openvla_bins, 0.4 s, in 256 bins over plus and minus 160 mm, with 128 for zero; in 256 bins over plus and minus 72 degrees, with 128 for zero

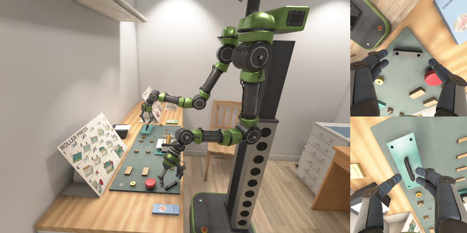R -234 38 1404, -4 93 37, 96 14 -24, 30, tips 0 -24 145, 12 23 146, -12 23 147. L -22 315 843, -4 93 37, -77 21 -60, 86, tips 0 52 145, 12 -51 147, -12 -51 147. Base. Camera 1510, 3 -93 -37

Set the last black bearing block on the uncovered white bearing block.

128 128 128 128 128 128 60 128 128 128 128 128 128 128 128 128 129 143 133 129 127 128 175 128 128 128 128 128 128 128 128 128 128 128 128
